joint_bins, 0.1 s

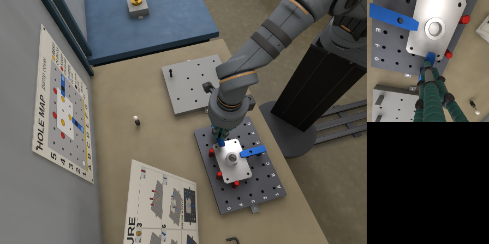R joints 12 6 48 82 -16 58 -148, 630 -175 951, 0 -1 -100, 91 42 0, 11. Torso joints 825. Base. Camera 923 -52 1606, -34 -33 -88, -64 77 -4

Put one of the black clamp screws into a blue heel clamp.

128 128 129 128 128 127 128 0 128 128 128 128
